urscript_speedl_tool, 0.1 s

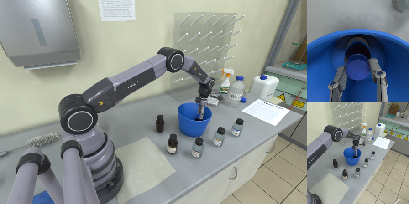R 266 479 676, 0 100 0, 2 0 -100, 34. Camera 591, 0 51 86, 100 0 0

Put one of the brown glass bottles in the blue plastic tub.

speedl(in_tool([0.002, 0.000, 0.003, 0.00, 0.00, 0.00]), a=5)
rq_move(84)
